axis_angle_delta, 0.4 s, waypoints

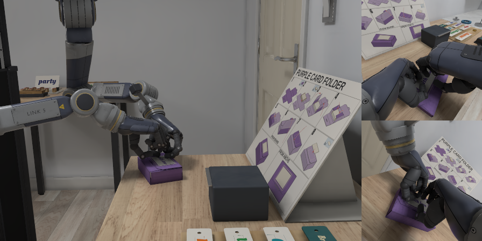R 432 84 51, 28 21 -94, 70 62 35, 5, tips 18 33 105, 18 61 108, 6 43 74, -10 40 66, -22 39 60. L 433 104 34, 6 -58 -81, -100 -10 -1, 4, tips 17 -34 106, 18 -61 108, 6 -43 74, -10 -40 66, -22 -39 60. Base. Camera 937 -733 363, -46 86 -22, 89 46 -2

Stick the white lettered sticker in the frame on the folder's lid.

right position: -1.0 -3.0 1.9; rotation: -0.58 0.80 -0.16 0.3; gripper: 0.5; thumb: 0.0 0.0 0.1; index: 0.0 0.0 0.0; middle: 0.0 0.0 0.0; ring: 0.0 0.0 0.0; little: 0.1 0.0 0.0
left position: -0.2 0.1 -0.6; rotation: 0.30 0.51 -0.81 1.1; gripper: 0.0; thumb: 0.1 -0.4 -0.2; index: 0.1 0.5 -0.2; middle: 0.0 0.0 -0.5; ring: 0.0 0.0 -0.5; little: 0.1 0.0 -0.4
base: 0.0 0.0 0.0
